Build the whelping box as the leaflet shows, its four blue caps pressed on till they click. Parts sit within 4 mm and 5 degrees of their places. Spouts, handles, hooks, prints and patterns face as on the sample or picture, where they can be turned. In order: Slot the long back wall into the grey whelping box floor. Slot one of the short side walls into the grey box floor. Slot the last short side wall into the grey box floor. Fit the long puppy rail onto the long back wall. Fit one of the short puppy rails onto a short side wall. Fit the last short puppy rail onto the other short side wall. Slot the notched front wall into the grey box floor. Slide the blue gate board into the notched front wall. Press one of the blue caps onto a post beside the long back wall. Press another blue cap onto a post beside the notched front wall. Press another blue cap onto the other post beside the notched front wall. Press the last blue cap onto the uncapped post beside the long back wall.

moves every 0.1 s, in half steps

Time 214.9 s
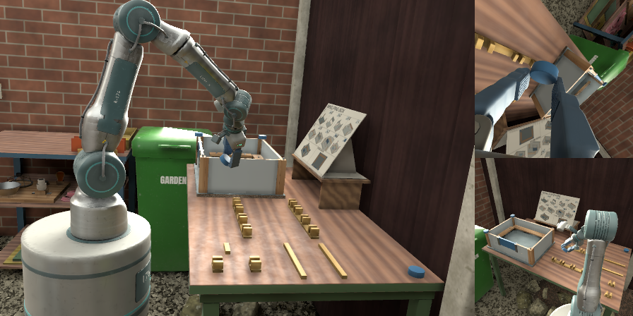C514 R494582596491576564458439567042e429479522

B505469499
B503478500
B502488500
hold
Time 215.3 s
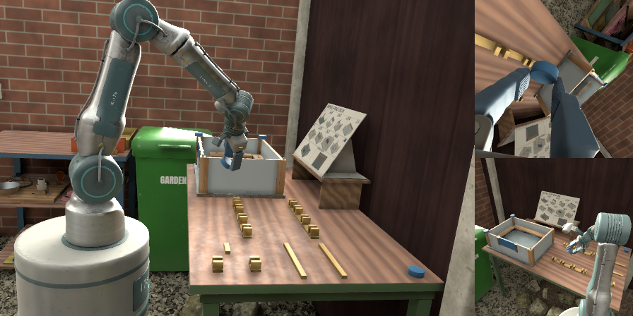C514 R495582588491576564458439567042e430479512

hold
hold
hold
hold
R495498508498500497500
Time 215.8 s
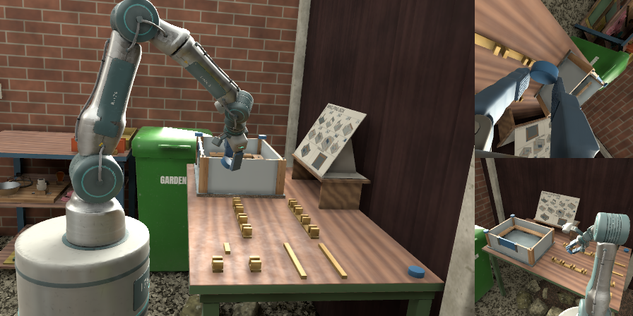C514 R495582588491577564458439567042e430479512

R489498519494500494500
R482498538488500489500
R476500554483500485500
R469500570480500480500
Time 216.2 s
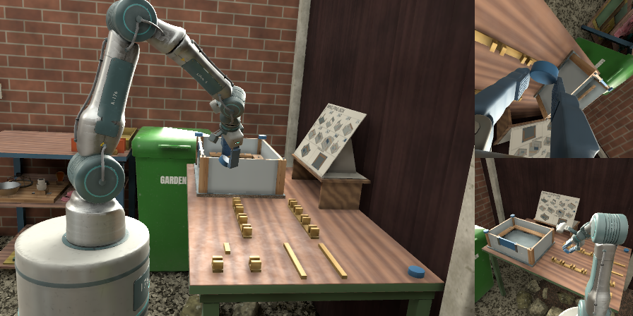C514 R493583596497582557454448572042e428479514

R465500578480500480500
R465498582481500479500
R465500582484500479500
R465498582490500480500
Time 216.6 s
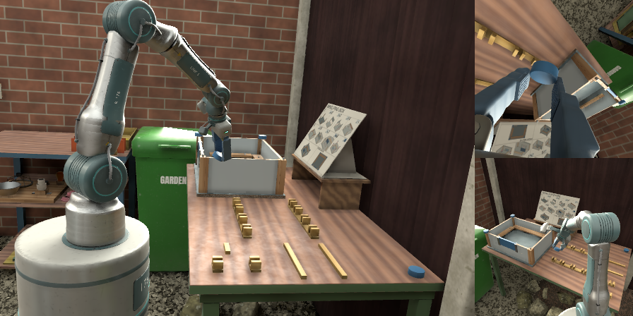C514 R486584613510589544447467578042e425479521

R464498581491500479500
R464498581491500479500
R464498583494500480500
R465498585497500478500
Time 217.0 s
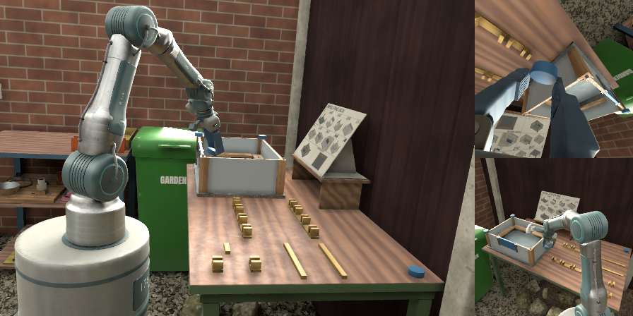C514 R480584628521590538444479580042e424482531

R465496582498500475500
R467496581500500474500
R468496578501500473500
R471500572503500472500
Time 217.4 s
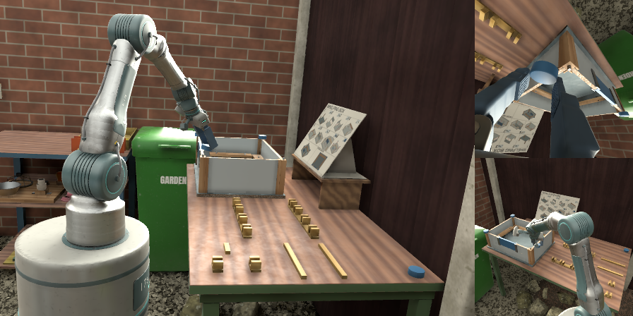C514 R472584648538585537441492580042e422486542

R474504562504500473500
R481510548503500479500
R488512532503500486500
R493510514
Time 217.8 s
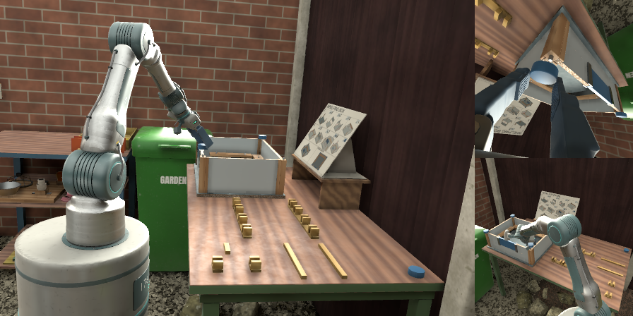C514 R468586659551577538440500580042e419490552

R497510502501500497500
hold
hold
hold
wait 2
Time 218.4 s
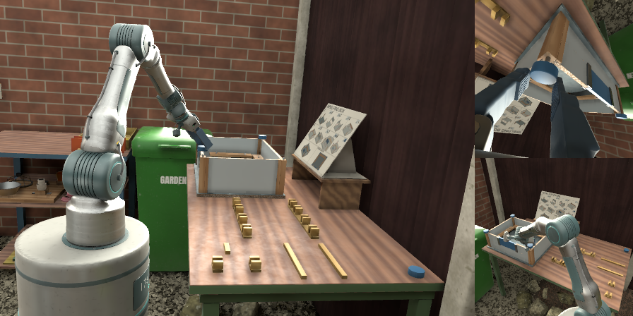C514 R468588659552577538440501580042e419491553

hold
hold
R498496497
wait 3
R499504498500498500500
R501514497
R501520497
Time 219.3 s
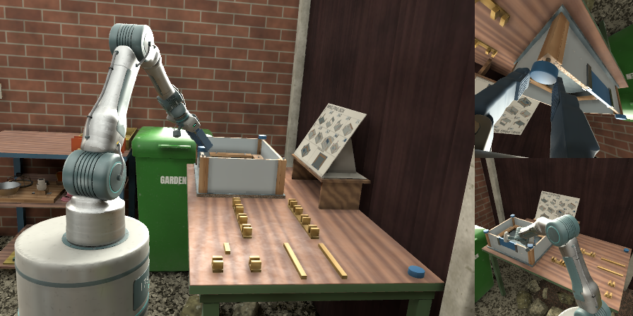C514 R468589659551577538440501580042e419491553

R499520498
R499516498
R499514498
R499512498
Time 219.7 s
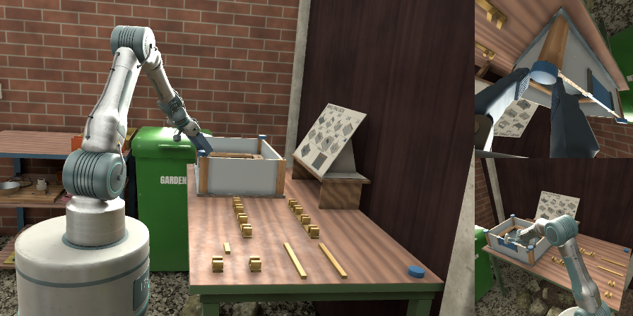C514 R469593659551577538440501580042e419492555

R498514497
R498512497
R498512497
hold
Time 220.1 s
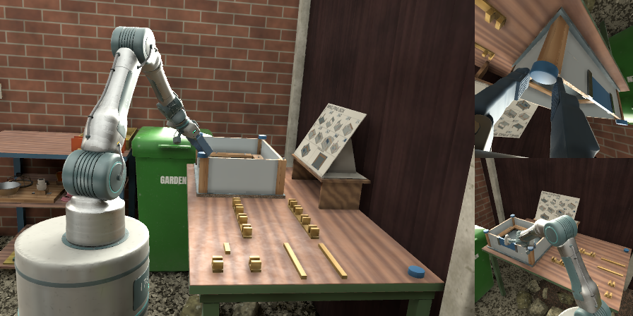C514 R469595659552577539439501580042e420492556

hold
R498506497
R498502497
R498498497
R498494497
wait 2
R497496499500500500511
R497496499500500500519
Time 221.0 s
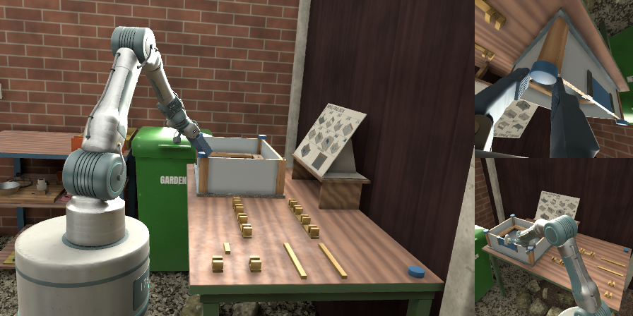C514 R469595659551577539439501579045e420492555

hold
R496498498
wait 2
R499498498
hold
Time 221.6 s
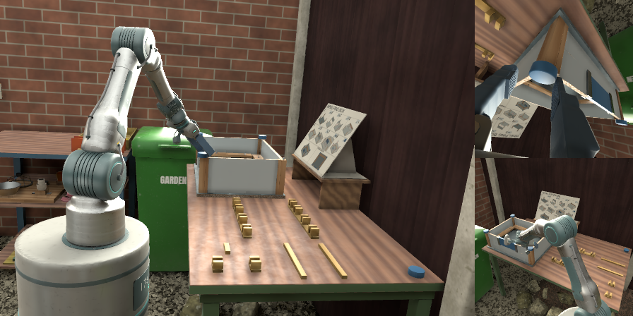C514 R468595659551577538439501580061e419492556

hold
R496488498
R497476495
R506466487498502501500
R520464475498502504500
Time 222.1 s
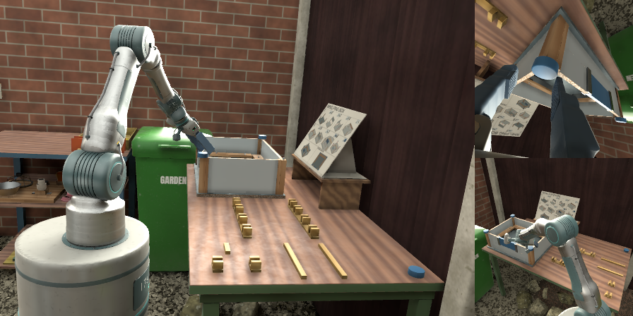C514 R468592659551577538440500580061e419491554

R539466458496504505500
R554472443494504506500
R569490434493504507500
R579502427492504510500
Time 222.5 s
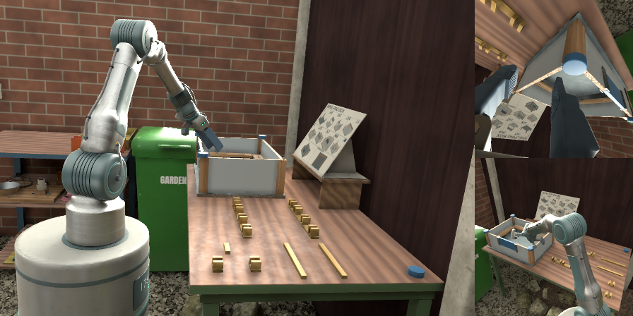C514 R479587648548581534441501581061e423488546

R581512423492504510500
R581516423492504510503
R581518423493504507500
R581520423493506507500
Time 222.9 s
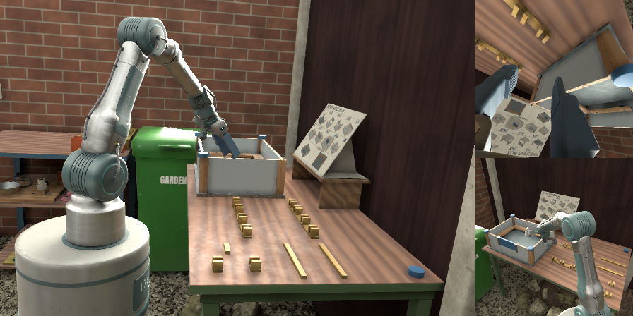C514 R496590633543586529443501582061e430486541

R579522424493506507500
R579522424494506506505
R581522426493504504500
R581518423495504503500
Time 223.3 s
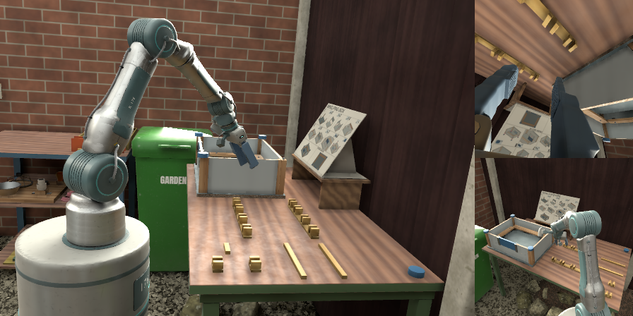C514 R513595618540589524446501584062e437487538

R582518425495504503500
R581520423497506502500
R581522426497506502500
R581520426497504502503
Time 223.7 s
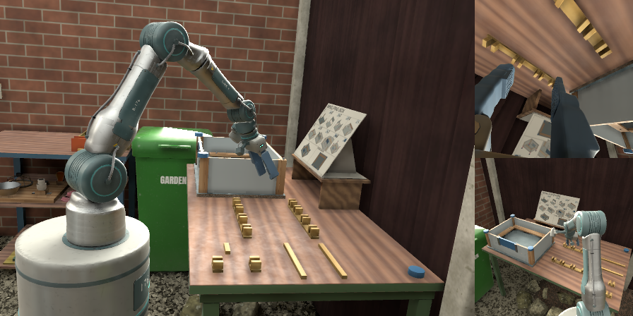C514 R528600604538590521449502586066e446489535

R581520426497504499500
R582520425499504498500
R582520425499504498500
R582518425499504498500
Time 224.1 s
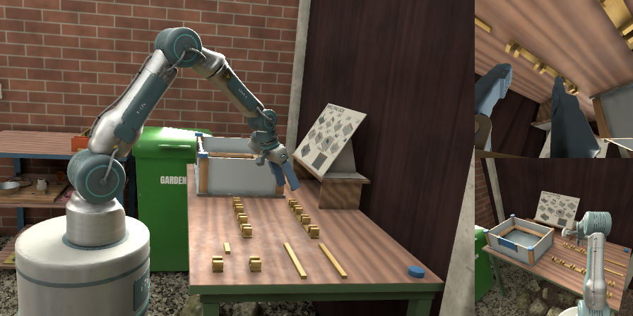C514 R548605587538591519451502587069e456493532

R581520426501506497500
R583520426
R583520426501504494500
R583520426501504494500
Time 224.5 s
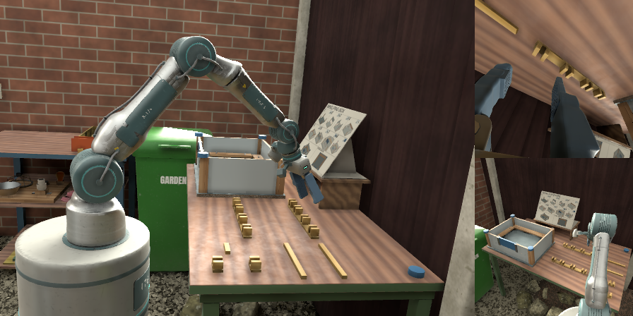C514 R565610572539590518453502588069e467498527

R581518426502504492500
R583518426503504491500
R583520426503504491500
R583520426503506491500
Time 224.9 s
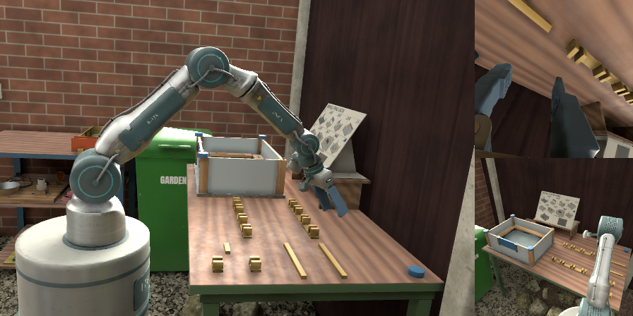C514 R580614559543588519455503589069e477505522

R583520426505504490500
R583518426507504488500
R583518426507504488500
R583518429506504487500
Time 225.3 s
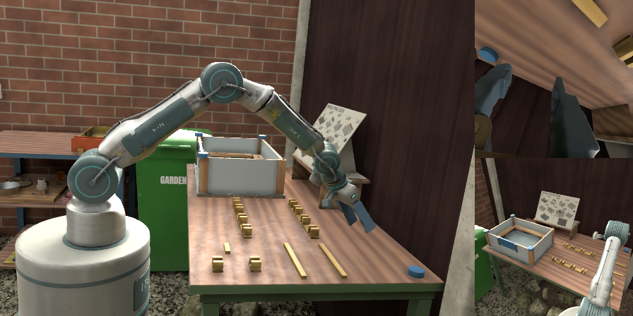C514 R600620542550584521458502591069e487514515

R584518428507504486500
R583518426507504486500
R583518426509504485500
R583518429508504483500
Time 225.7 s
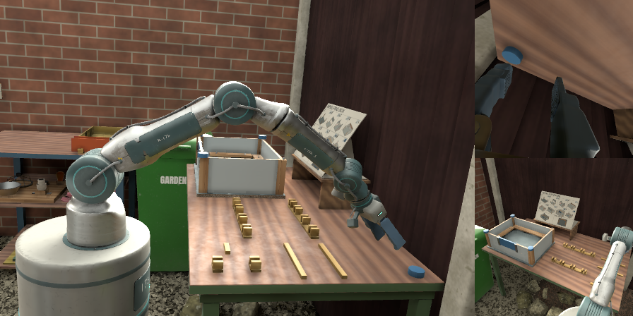C514 R618624528558578524461501592069e496527506

R575516436506504484500
R563512447506502487500
R544506462505502490500
R529504474505502492500
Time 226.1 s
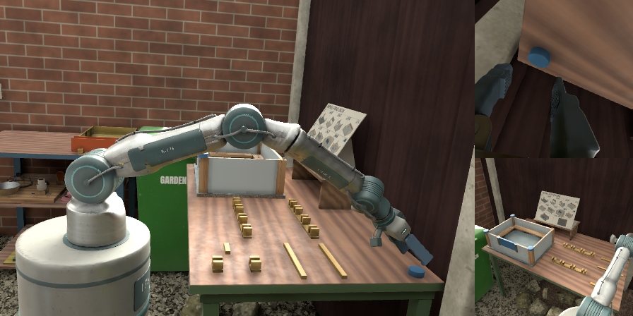C514 R631628516565572526462500593069e503539500

R512500490
hold
hold
hold
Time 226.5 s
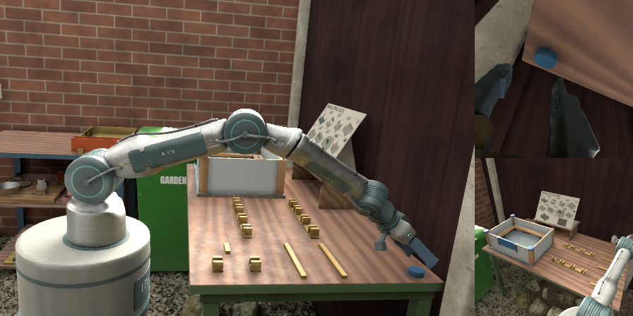C514 R633628515566570527463500593069e504541499

hold
hold
R497496502
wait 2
R496498501
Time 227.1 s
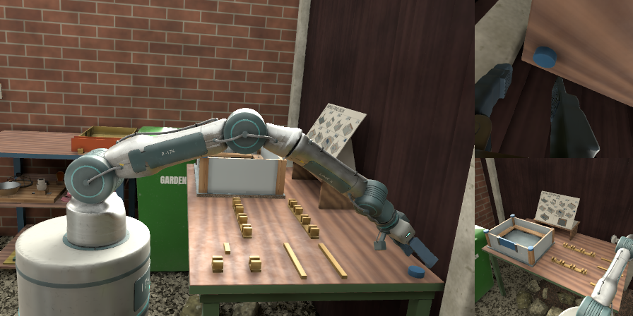C514 R633628515566570527463500593069e504541499

hold
hold
R501504502500500500497
R504512502500500500490
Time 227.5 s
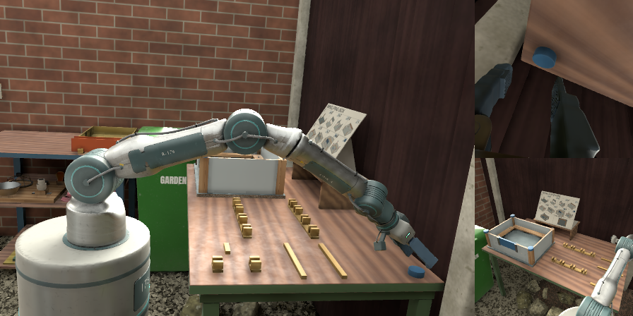C514 R634629515566570527463500593067e504542499

R508526502
R511532502
R510532501
R504526499502500499496
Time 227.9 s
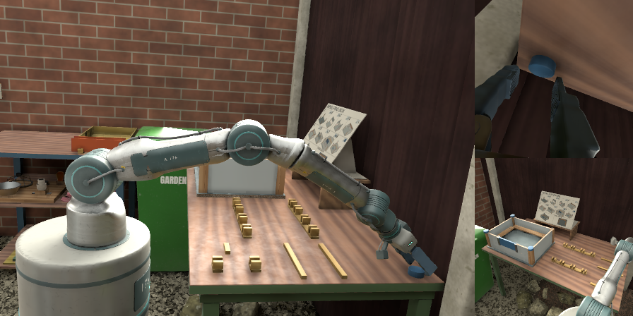C514 R636636515566570527463500593055e506548499

R502516496
R501508494
R499500496
hold
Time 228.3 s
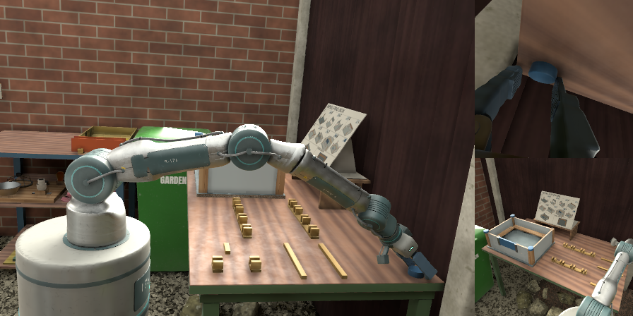C514 R637638515566570527463499593055e507551499

hold
R496498498499500498460
R497498499499500498460
R496498501500500500460
R496498501500500500460
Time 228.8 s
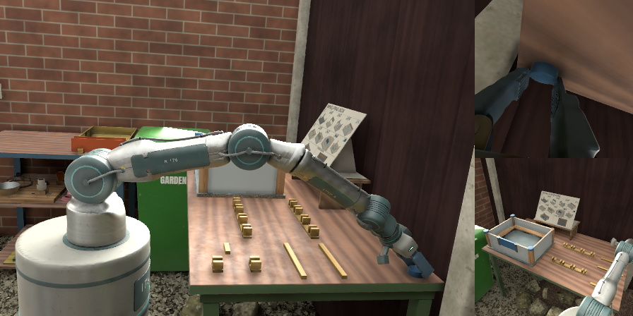C514 R637638515566570527463500593042e507551499

R497498499500500500490
R497498499500500500490
R497498499500500500490
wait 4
R496492501
